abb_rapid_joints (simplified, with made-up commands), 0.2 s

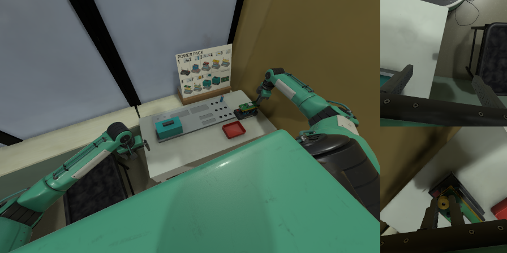R joints 21 65 -20 65 67 -83 -69, 505 -722 855, 0 -1 -100, -81 59 -1, 19. L joints 43 34 -68 110 52 -96 67, 473 122 845, 0 0 -100, 0 100 0, 110. Torso joints 716. Base. Camera 119 -32 1495, 50 -22 -83, -41 -91 0
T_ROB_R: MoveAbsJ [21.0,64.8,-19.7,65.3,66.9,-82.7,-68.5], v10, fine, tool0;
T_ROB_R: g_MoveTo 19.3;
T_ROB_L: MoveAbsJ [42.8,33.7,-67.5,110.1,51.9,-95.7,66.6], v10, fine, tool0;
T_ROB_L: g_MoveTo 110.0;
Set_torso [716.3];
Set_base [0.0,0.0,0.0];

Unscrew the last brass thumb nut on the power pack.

T_ROB_R: MoveAbsJ [21.0,64.7,-19.7,65.4,66.9,-82.9,-68.0], v10, fine, tool0;
T_ROB_R: g_MoveTo 34.3;
